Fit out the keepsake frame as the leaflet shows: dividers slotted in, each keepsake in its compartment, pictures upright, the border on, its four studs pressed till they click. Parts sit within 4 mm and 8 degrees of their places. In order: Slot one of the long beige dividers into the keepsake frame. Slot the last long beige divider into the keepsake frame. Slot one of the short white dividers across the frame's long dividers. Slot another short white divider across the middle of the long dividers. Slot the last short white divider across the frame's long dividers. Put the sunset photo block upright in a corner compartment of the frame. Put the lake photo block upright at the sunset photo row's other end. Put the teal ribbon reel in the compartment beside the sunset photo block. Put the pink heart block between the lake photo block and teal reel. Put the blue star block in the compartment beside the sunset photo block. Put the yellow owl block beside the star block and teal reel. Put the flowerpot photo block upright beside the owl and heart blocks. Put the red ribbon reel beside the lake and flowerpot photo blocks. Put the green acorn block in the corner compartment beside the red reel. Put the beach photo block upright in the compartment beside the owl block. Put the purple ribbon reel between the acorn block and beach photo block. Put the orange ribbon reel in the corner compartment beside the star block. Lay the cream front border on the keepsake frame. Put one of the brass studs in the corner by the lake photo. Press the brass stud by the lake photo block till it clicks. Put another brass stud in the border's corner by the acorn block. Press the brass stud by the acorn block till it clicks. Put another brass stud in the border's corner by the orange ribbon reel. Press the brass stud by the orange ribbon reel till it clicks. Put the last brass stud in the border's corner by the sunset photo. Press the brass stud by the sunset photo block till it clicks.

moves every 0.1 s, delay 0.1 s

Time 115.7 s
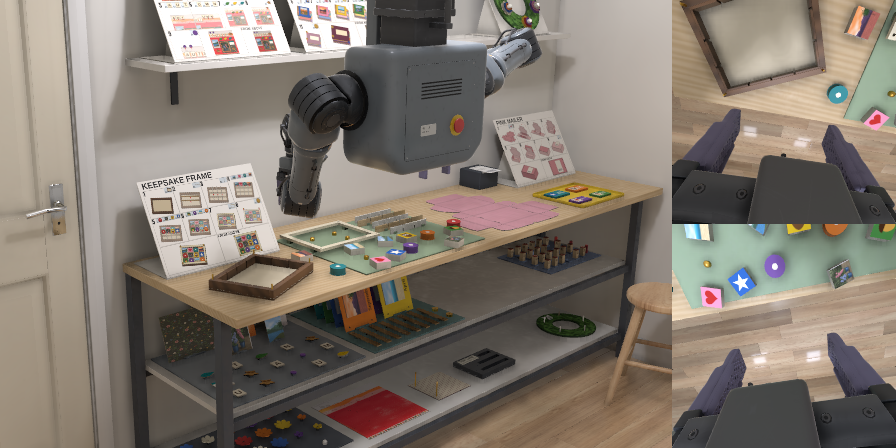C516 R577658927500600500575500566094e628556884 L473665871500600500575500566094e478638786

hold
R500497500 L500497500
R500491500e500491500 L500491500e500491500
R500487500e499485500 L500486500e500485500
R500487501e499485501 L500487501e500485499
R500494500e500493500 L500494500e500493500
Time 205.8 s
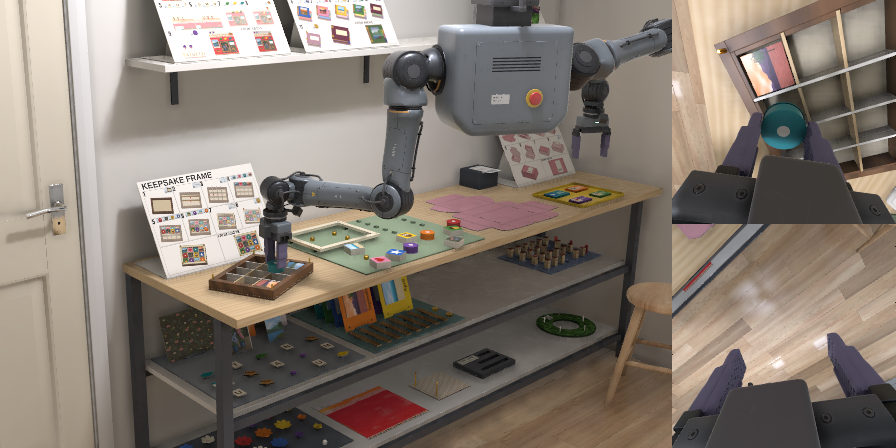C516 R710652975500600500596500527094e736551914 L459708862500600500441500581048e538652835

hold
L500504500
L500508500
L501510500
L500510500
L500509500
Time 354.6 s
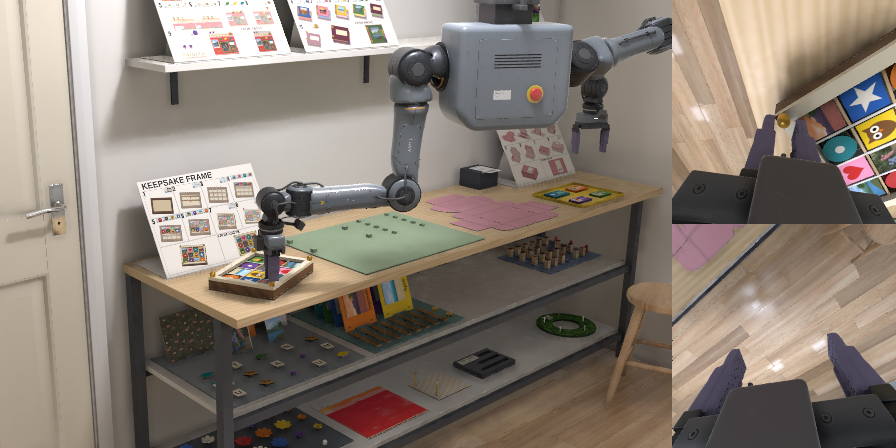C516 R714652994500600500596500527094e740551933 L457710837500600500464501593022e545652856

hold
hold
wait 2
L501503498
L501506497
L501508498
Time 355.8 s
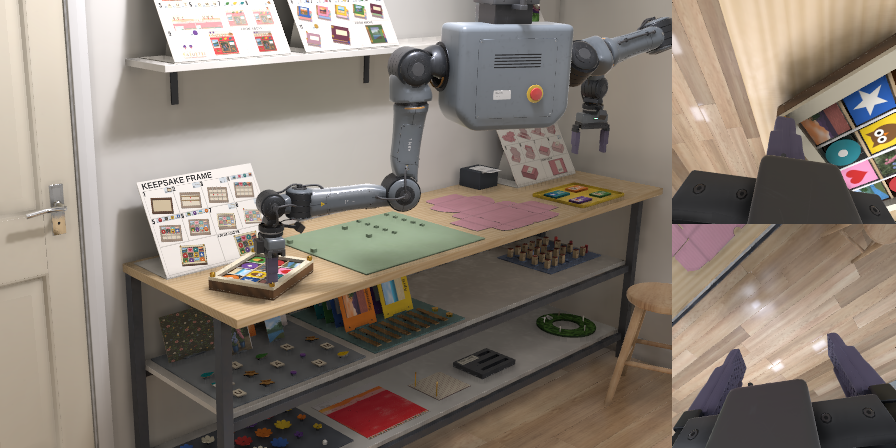C516 R714653994500600500596500527094e740551933 L457712836501600500464500593000e545652856

L501505500
L501499500
L500497500
hold
hold
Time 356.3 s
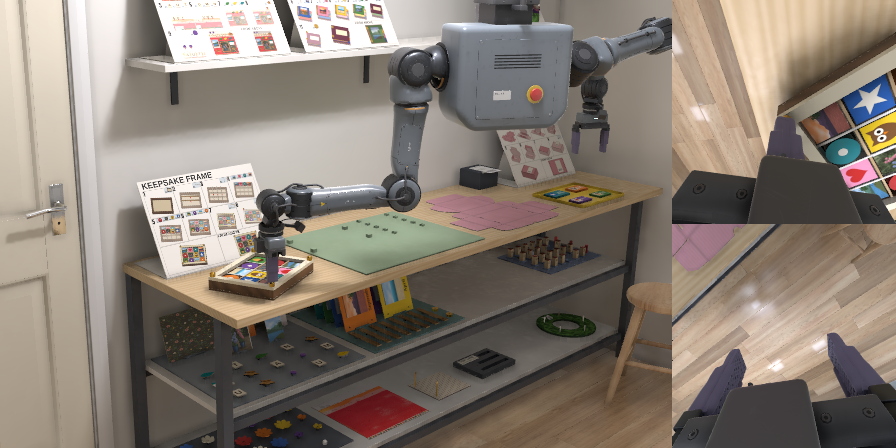C516 R714652994500600500596500527094e740551933 L457711836500600500464501593000e545652856

hold
L501494500
L501486500
L501477498
L503472496500500500540
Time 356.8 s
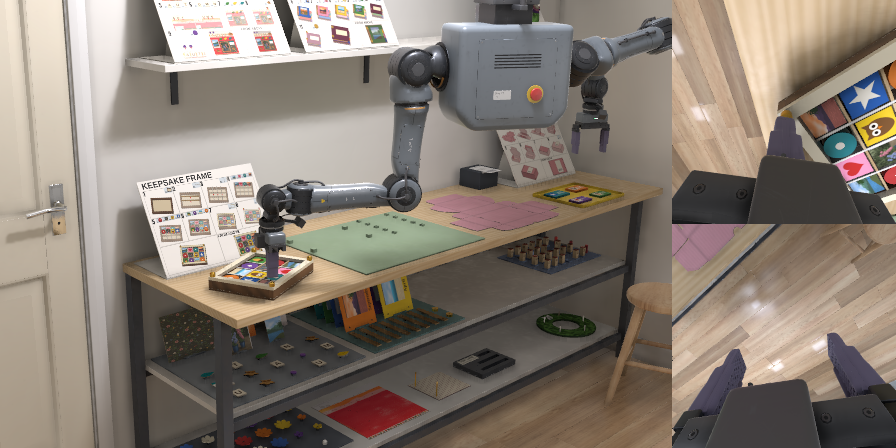C516 R714652994500600500596500527094e740551933 L458707836500600500464501593000e546652856

L510477488500500500540
L518486480500500500540
L524495474500500500540
L525499473500500500540e512501509
L519500479500500500540
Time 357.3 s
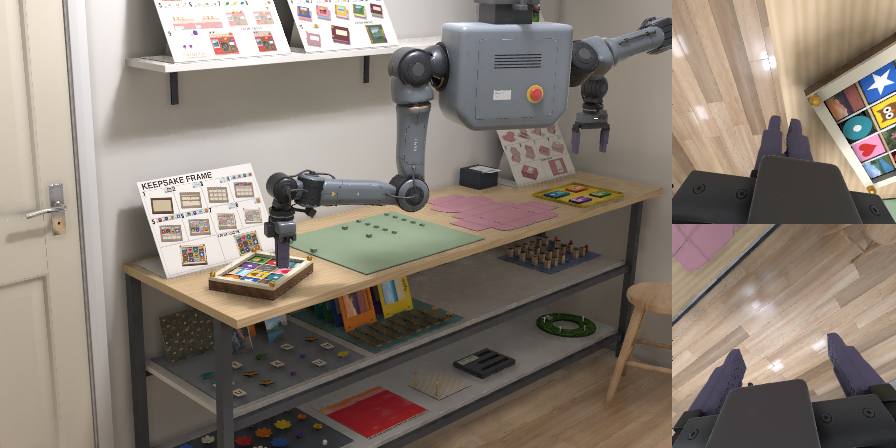C516 R714652994500600500596500527094e740551933 L466698826500600500464500593017e550652856

L512500487500500500536
L506500493
hold
hold
hold
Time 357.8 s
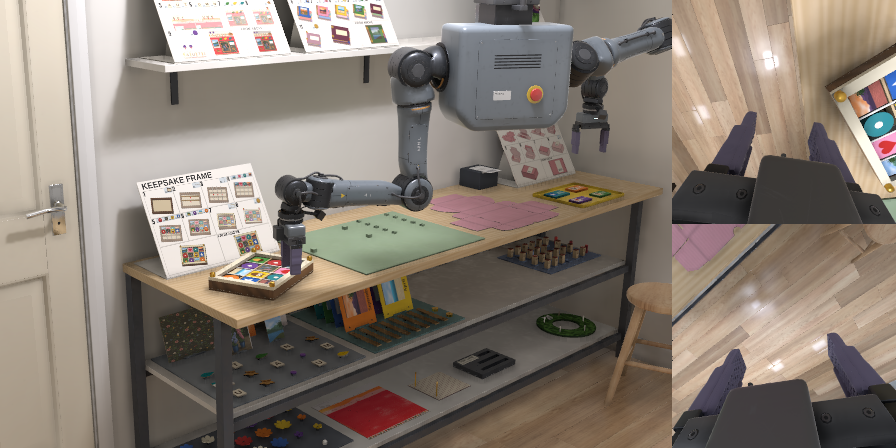C516 R714652994500600500596500527094e740551933 L471698821500600500464500593060e553653858

hold
hold
hold
hold
hold
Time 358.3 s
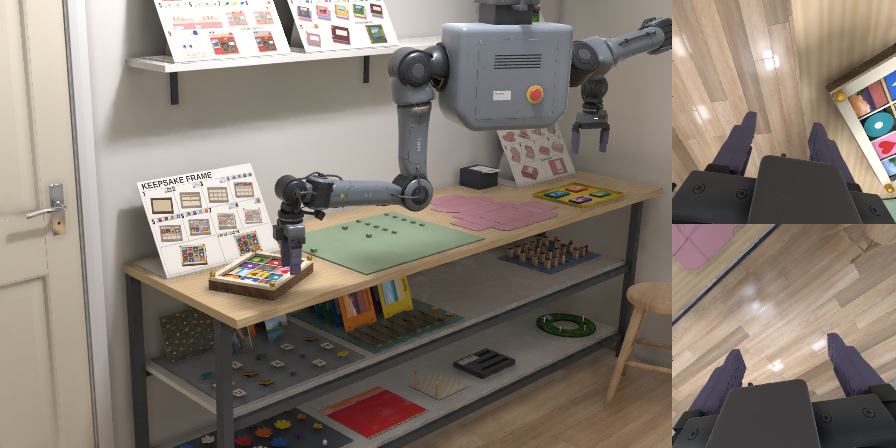C516 R714652994500600500596500527094e740551933 L471698821500600500464500593060e553653858

hold
hold
hold
hold
hold
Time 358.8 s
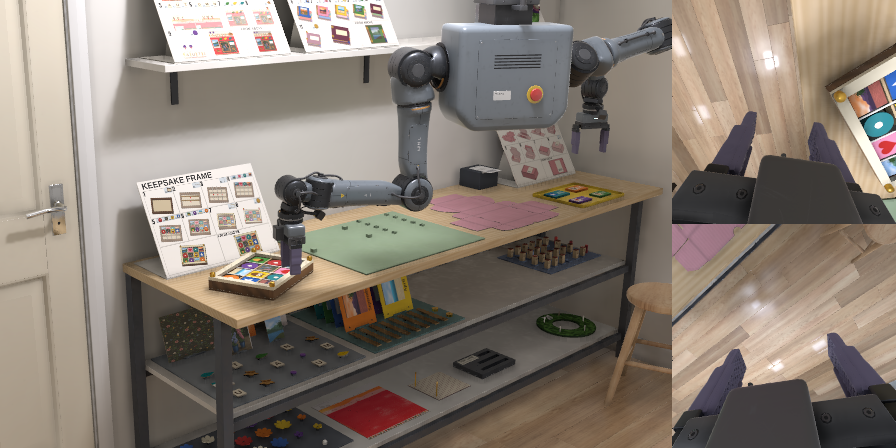C516 R714652994500600500596500527094e740551933 L471698821500600500464500593060e553653858

done
